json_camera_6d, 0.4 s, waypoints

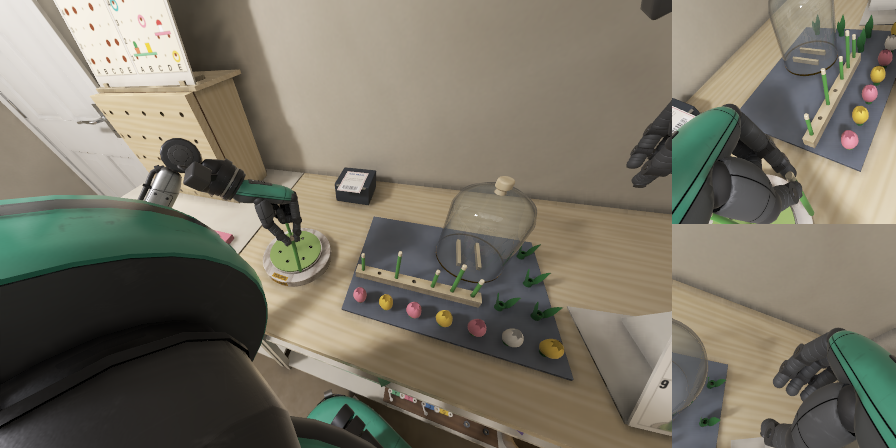R 392 -71 283, 10 71 69, 66 -57 49, 30, tips 15 24 125, 21 69 126, 4 70 125, -12 70 122, -28 72 109. L -88 26 448, 26 86 43, -87 41 -28, 0, tips 15 -37 124, 16 -54 126, 7 -45 63, -10 -43 56, -22 -41 51. Base. Head 42 38. Camera 501, -10 -71 -70
{"right": {"position": [0.392, -0.071, 0.283], "rotation": [-0.743, -0.413, 0.526, 0.662, -0.567, 0.490], "gripper": 0.030, "thumb": [0.015, 0.024, 0.125], "index": [0.021, 0.069, 0.126], "middle": [0.004, 0.070, 0.125], "ring": [-0.012, 0.070, 0.122], "little": [-0.028, 0.072, 0.109]}, "left": {"position": [-0.088, 0.026, 0.448], "rotation": [0.414, 0.302, -0.859, -0.871, 0.406, -0.277], "gripper": 0.000, "thumb": [0.015, -0.037, 0.124], "index": [0.016, -0.054, 0.126], "middle": [0.007, -0.045, 0.063], "ring": [-0.010, -0.043, 0.056], "little": [-0.022, -0.041, 0.051]}, "base": [0.000, 0.000, 0.000], "head": [0.733, 0.665]}

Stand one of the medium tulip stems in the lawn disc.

{"right": {"position": [0.391, -0.072, 0.283], "rotation": [-0.743, -0.413, 0.527, 0.662, -0.567, 0.489], "gripper": 0.030, "thumb": [0.015, 0.024, 0.125], "index": [0.021, 0.069, 0.126], "middle": [0.004, 0.069, 0.125], "ring": [-0.012, 0.070, 0.122], "little": [-0.028, 0.072, 0.109]}, "left": {"position": [-0.154, 0.001, 0.511], "rotation": [0.613, 0.188, -0.767, -0.717, 0.540, -0.440], "gripper": 0.000, "thumb": [0.017, -0.053, 0.118], "index": [0.019, -0.038, 0.119], "middle": [0.007, -0.044, 0.064], "ring": [-0.010, -0.043, 0.056], "little": [-0.022, -0.041, 0.051]}, "base": [0.000, 0.000, 0.000], "head": [0.732, 0.665]}
